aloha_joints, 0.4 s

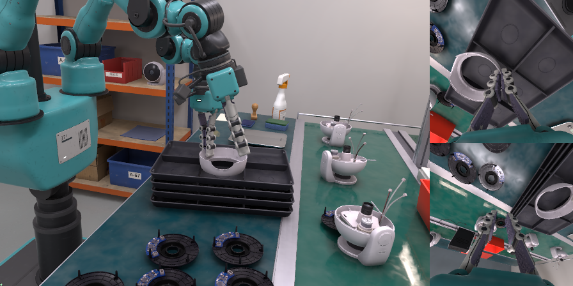R joints 13 37 120 11 72 -35, 699 -285 225, 34 11 -93, -34 94 -1, 22. L joints -26 43 132 2 83 83, 583 -99 127, 10 -8 -99, -84 54 -13, 1. Torso joints 147. Camera 805 -972 477, -21 91 -34, 97 25 5
[-0.451, 0.750, 2.308, 0.034, 1.443, 1.448, 0.01, 0.226, 0.637, 2.088, 0.195, 1.257, -0.604, 0.19, 0.147]

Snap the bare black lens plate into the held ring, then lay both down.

[-0.386, 0.655, 2.251, 0.063, 1.448, 1.237, 0.00, 0.126, 0.844, 2.122, 0.226, 1.166, -0.615, 0.19, 0.147]
